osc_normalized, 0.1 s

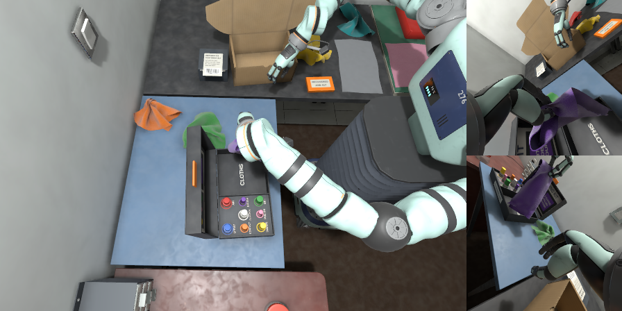R 469 -214 162, 7 5 -100, 82 57 8, 26, tips 13 20 104, 17 59 105, 3 58 105. L 597 51 242, 1 -4 -100, -22 98 -4, 0, tips 12 -23 103, 17 -35 103, 3 -35 103. Base. Camera 647 379 870, -2 -39 -92, -100 1 2

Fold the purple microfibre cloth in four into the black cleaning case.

[0.000, 0.000, 0.000, 0.000, 0.000, 0.000, 0.35, 0.000, 0.000, 0.000, 0.000, 0.000, 0.000, 0.000, 0.000, 0.000, 0.006, 0.007, 0.002, -0.010, -0.008, 0.028, 1.00, 0.000, 0.000, 0.000, 0.000, 0.000, 0.000, 0.000, 0.000, 0.000, 0.000, 0.000, 0.000]
